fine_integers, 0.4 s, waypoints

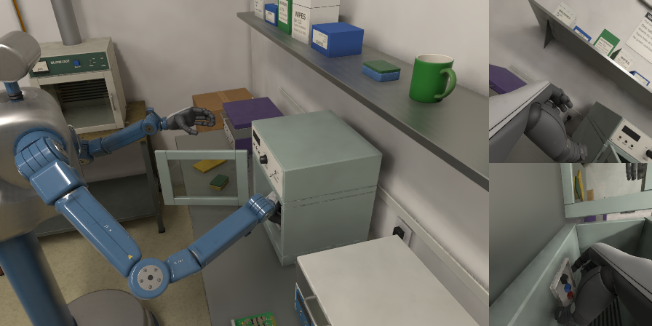R 855 -448 67, 68 -21 -70, 29 96 0, 64, tips 20 9 176, 21 125 178, 9 63 92, -14 59 82, -32 59 74. L 738 72 328, 33 -93 -14, -91 -28 -30, 94, tips 22 -8 177, 30 -124 178, 6 -124 178, -18 -125 173, -39 -127 154. Camera 132 -1372 1051, 42 74 -52, 86 -51 -4
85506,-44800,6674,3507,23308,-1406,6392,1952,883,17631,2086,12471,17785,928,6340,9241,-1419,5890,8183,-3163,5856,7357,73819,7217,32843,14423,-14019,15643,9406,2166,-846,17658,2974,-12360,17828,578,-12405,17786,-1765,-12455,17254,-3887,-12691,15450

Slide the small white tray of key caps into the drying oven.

81784,-43674,7939,3508,23344,-1432,9023,2207,-800,17620,2152,13999,17770,928,6209,10508,-1418,5738,9059,-2993,5572,8385,71059,6298,31030,12454,-17527,15755,6211,2165,-2542,17661,2972,-10632,17832,580,-10600,17791,-1764,-10669,17255,-3880,-11139,15502
